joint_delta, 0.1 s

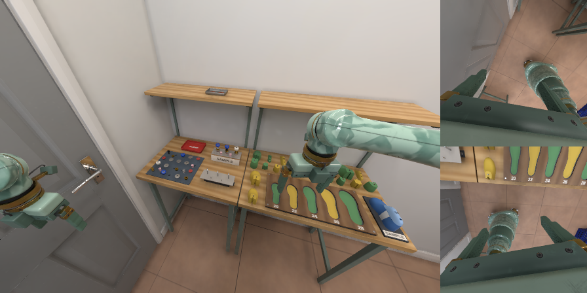R joints 97 55 -93 117 127 -108 96, 405 -242 292, 0 0 -100, 0 -100 0, 110. L joints 56 94 -63 120 116 -96 54, 320 449 239, 1 0 -100, -5 -100 0, 110. Torso joints 435. Base. Head 0 37. Camera 123 1 662, 80 0 -60, 0 -100 0

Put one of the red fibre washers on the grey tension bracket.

R500499500499500500499500 L500499500499500499500500 B528503477
